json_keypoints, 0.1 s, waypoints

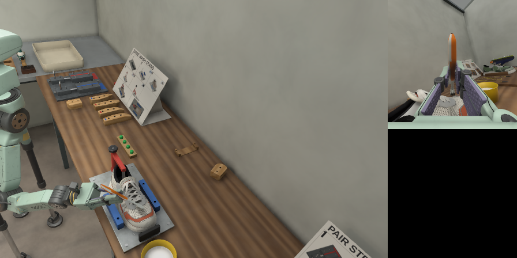R 782 -169 158, 91 3 42, 14 -96 -23, 12. Base. Camera 1090 -680 916, -13 78 -61, 96 25 13
{"arm": {"points": [673.1, -173.0, 108.1, 779.9, -153.4, 161.7, 784.4, -184.7, 154.3]}, "base": [0.0, 0.0, 0.000]}

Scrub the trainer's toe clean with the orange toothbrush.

{"arm": {"points": [696.1, -190.5, 91.2, 802.4, -177.1, 146.1, 805.3, -196.8, 141.5]}, "base": [-0.3, 0.3, -0.001]}
